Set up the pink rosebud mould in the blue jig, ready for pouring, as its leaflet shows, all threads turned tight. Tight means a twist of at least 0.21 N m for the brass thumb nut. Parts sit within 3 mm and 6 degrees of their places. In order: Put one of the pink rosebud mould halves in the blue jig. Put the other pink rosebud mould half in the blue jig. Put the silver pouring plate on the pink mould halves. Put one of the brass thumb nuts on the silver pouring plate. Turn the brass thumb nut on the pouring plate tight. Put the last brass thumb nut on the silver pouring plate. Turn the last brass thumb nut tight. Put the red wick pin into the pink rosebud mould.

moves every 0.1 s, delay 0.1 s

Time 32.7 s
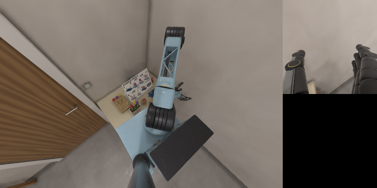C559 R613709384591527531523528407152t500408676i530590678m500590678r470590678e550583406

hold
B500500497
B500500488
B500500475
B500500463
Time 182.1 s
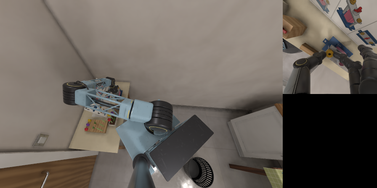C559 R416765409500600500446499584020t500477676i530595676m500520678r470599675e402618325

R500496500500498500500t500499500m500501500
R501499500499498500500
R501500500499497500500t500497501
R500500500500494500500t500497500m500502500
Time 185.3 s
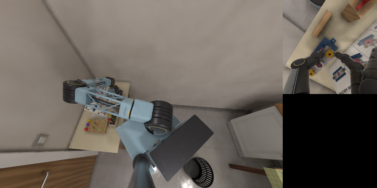C559 R415765409500600500415500447032t500471676i530625657m500527678r470625657e402616327

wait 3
R501501500
Re499504498
R500501500
R499501500
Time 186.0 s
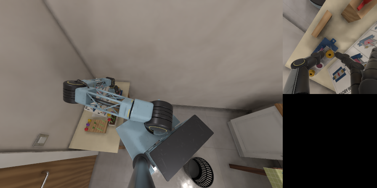C559 R416765409500600500415500447032t500471676i530625657m500527678r470625657e402617326

R500502500
R500500500
R500500500
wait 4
R500500500500501500500
R500500501500504500500
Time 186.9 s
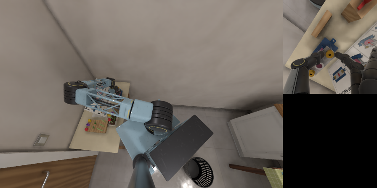C559 R415766409500600500415500447032t500471676i530625657m500526678r470625657e402618326

R500499501500507500500
R500499501500510500500
R500500500500511500500
R500500500500508500500
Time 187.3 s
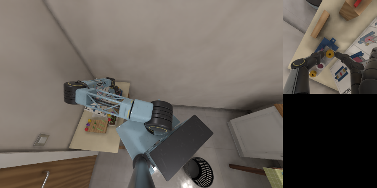C559 R415766409500600500411500455032t500471676i530625657m500527678r470625657e402618326

R500500500500505500500
hold
hold
Rt500501500m500498500
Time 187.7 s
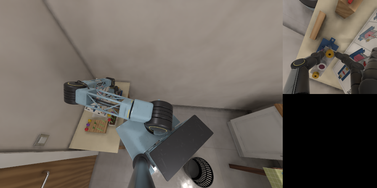C559 R415766409500600500407500463032t500471676i530625657m500527678r470625657e402618326

Rt500505500m500495500
Rm500495500
Rt500505500m500495500
Rt500501500m500495500
Rt500503499m500494498r500499501
Rt500510497i500496503m500484494r500494505
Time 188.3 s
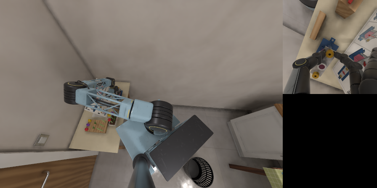C559 R415766409500600500407500463024t500475676i530625657m500522679r470625657e402618326

Rt500516494i500492507m500476489r500493506
Rt500517494m500475489r500492506
Rt500517493i500492506m500474489r500492506
Ri500492506r500492506
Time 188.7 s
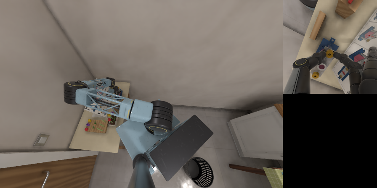C559 R415766409500600500407500463020t500477675i530618663m500520678r470617663e402618326

Rt500517494i500492506r500492505
Ri500492505r500492505
R500500500500501500500i500493504r500492505
R501500500500508500500i500497502r500492505
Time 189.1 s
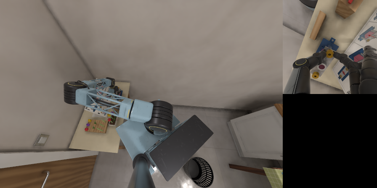C559 R415766409500600500407500463020t500477675i530608670m500520678r470608669e402618326

R501500500499515500500i500495503r500492505
R501500500499519500500i500494503r500492504
R501500500500520500500i500497502
R501500500500520500500i500498501
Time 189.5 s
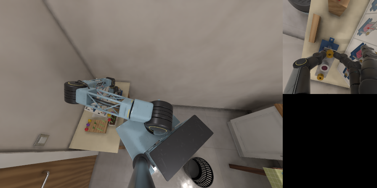C559 R415766409500600499401500483020t500477675i530601674m500520678r470598675e402618327

R501500500500520500500t500516494i500497501r500497501
R501500500500520500500i500499500
R500500500500519500500i500498501
R500500500500519500500i500497501
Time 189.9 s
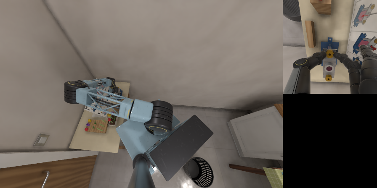C559 R416766409499600499401499513020t500477675i530600674m500521678r470595676e402618327

R501500500500520500500e499503497
R501500500500520499500
R500500500500519499500i500498501
R501500500500519500500
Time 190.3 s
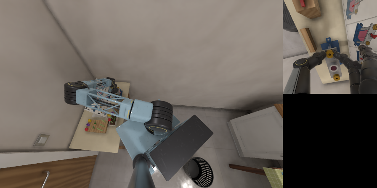C559 R416767410500600499409500541020t500477675i530596676m500520678r470594676e402619326

R501500500500519500500
R500500500500517500500
R500500500500514500500
R500500500500512500500
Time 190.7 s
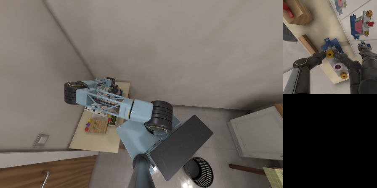C559 R416767410499600500422500563020t500477675i530595676m500520678r470594676e402619326

R500500500500511500500
R500500500500511500500
R500500500500512500500
R500500500500512500500
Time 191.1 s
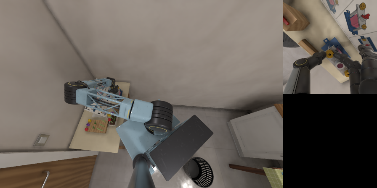C559 R416767410499600500434500575020t500477675i530595676m500521678r470594676e402619326

R500500499500512500500
R500500499500512500500
R500500500500510499500
R500500500500506500500
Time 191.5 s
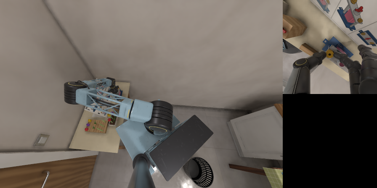C559 R416767409499600500447500585021t500477675i530595676m500521678r470594676e402618326

R500500500500503500500
hold
hold
R500496499500499500500t500512495m500480492
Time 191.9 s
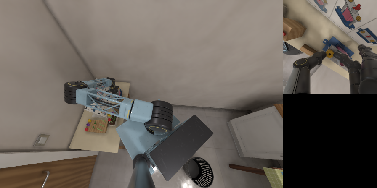C559 R416767409500600500450500587021t500477675i530595676m500521678r470594676e402619326

R500493500500498500500t500504499m500493498
R500494500500498500500t500499500m500500499
R500495500500498500500m500500499
R501499500500497500500t500498500m500502500e499503497
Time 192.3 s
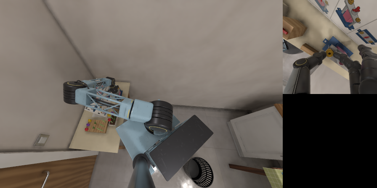C559 R416765409500600500448500585020t500477675i530595676m500520678r470594676e402617326

R501501500500495500500t500497500e499504497
R500500500500489500500t500495500i500512494m500505500r500513494
R500499500500482500500t500496500i500513493m500505500r500514493
R500500501500474500500i500516491r500516491
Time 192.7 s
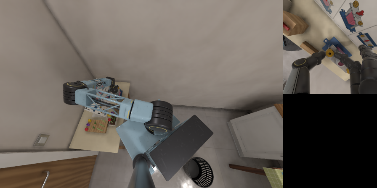C559 R416764409500600500437500578027t500474675i530600674m500524678r470601674e402618325

R500502500500469500500i500515490r500514490
R500504500500473500500i500514490r500514490
R500505500500480500500i500511491r500512491
R500504500500488501500i500507494r500508494
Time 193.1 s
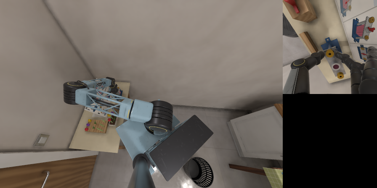C559 R416766409500600500412500548032t500472675i530618663m500527678r470618662e402618326

R500502500500494501500i500505496
Rr500502498
hold
hold
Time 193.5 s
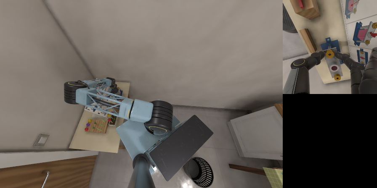C559 R416766409499600500409499540032t500472675i530625657m500527678r470624658e402618327

Rt500502500m500497500
Rt500504500m500496500
hold
Rt500504500m500496500
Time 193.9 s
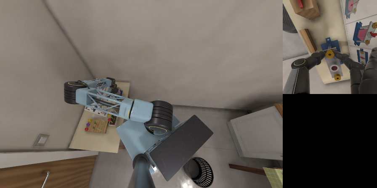C559 R416766409499600500409499541027t500474675i530625657m500524678r470621660e402618327

Rt500499500m500496500
Rt500505499i500499501m500492498r500502498
Rt500511496i500495504m500483493r500499501
Rt500517493i500491507m500475489r500495504
Rt500516494m500476490r500492506
Rt500517494i500492506m500476490r500491506
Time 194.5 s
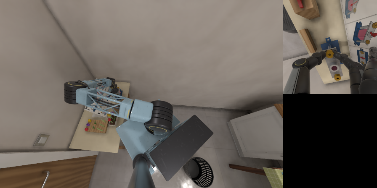C559 R416767409499600500409499541022t500476675i530618662m500521677r470618663e402618327

Ri500492506r500492506
Ri500492505r500492505
Ri500492505r500492505
R500499500500502499500i500492505r500496502
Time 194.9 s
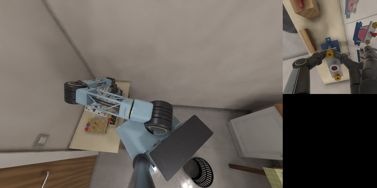C559 R416767409499600500409499541022t500476675i530609669m500521677r470607670e402618327

R500499500500507499500i500492505r500495502
R500499500500510500500i500492505r500495502
R500499500500512500500i500494503r500494503
R500499500500512500500r500494503
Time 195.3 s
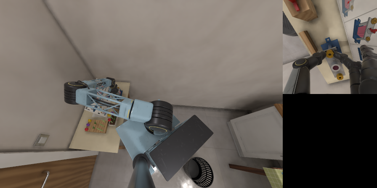C559 R416767410500600500413500550021t500477675i530600674m500521677r470601673e402618326

R499500499500512500500
R499500499500512500500i500498500r500496502
R500499499500512500500
R500499500500512500500i500498501e499504497
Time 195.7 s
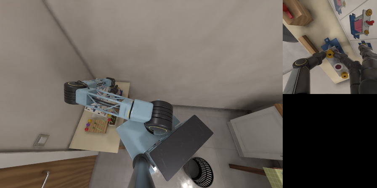C559 R416767409500600500423500564020t500477675i530596676m500520677r470596676e402618326

R500500500500512500500
R500500500500512500500
R501500500500512500500
R501500500500513500500
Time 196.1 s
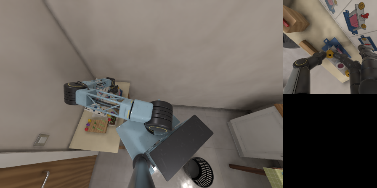C559 R416766409500600499436500577020t500477675i530595676m500520677r470595677e402619325

R501500500500514500500
R500500500500512500500
hold
hold
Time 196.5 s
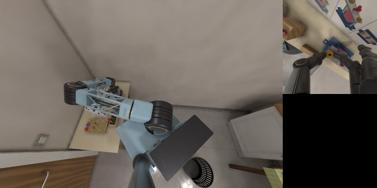C559 R416766409500600499449500586020t500477675i530595676m500521677r470595677e402619326

hold
R501497500500500500500t500507498m500488496
R501493500500499500500t500501500m500499500
R501494500500498500500t500499500m500501500
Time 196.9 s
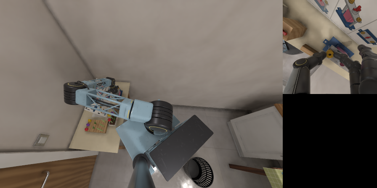C559 R416766409500600499449501586021t500477675i530595676m500521678r470595677e402619326

R501496500500498500500
R500500500500497500500t500497500m500502500
R499500501500494500500
R500500500500489500500t500496500i500507497m500503500r500507497
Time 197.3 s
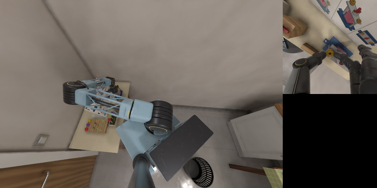C559 R416764409500600499445501583023t500476675i530595676m500522677r470595677e402617325

R501499500500483500500i500517491m500503500r500517491
R500500500500476500500t500497501i500521487r500519489
R500500500500471500500t500498501i500519487m500502501r500515490
R500500500500469500500t500498501i500512491r500512491
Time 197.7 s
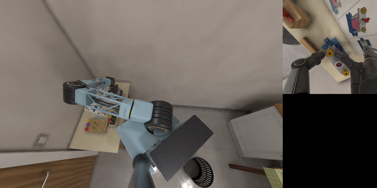C559 R416764409500600499423501564029t500473675i530612667m500525678r470611668e402617326

R500500501500469500500i500509492r500511491e500500500
R500501500500469501500i500506495
R500502500500470501500r500505495
R500503500500475500500
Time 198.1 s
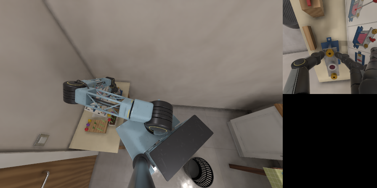C559 R416765409500600500403500524031t500472676i530624658m500526678r470623659e402617326

R500505500500482500500e499507498
R500504500500489500500r500501499e499507498
R500502500500495500500e500502500
hold
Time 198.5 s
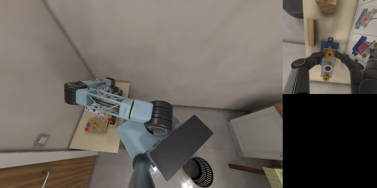C559 R416767410500600500400500500031t500472676i530625657m500526678r470624657e402619326

R501500500500500500500
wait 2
Rt500504500m500496500
Rt500505500m500494500
Rt500505500
